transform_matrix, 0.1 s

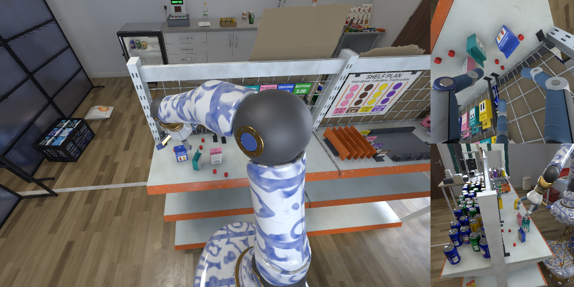R 531 205 182, 47 -13 -88, 87 24 43, 75, tips 0 -45 147, 40 23 147, -40 23 147. Base. Camera 19 143 682, 68 -8 -73, -11 -99 0
matrix: -0.154 0.871 0.466 0.531 0.963 0.237 -0.126 0.205 -0.220 0.430 -0.876 0.182; gripper: 0.075; thumb: 0.000 -0.045 0.147; index: 0.040 0.023 0.147; middle: -0.040 0.023 0.147
base: 0.000 0.000 0.000

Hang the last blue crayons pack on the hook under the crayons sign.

matrix: -0.170 0.875 0.454 0.529 0.959 0.254 -0.130 0.231 -0.229 0.413 -0.882 0.139; thumb: 0.000 -0.044 0.146; index: 0.039 0.022 0.146; middle: -0.039 0.023 0.146
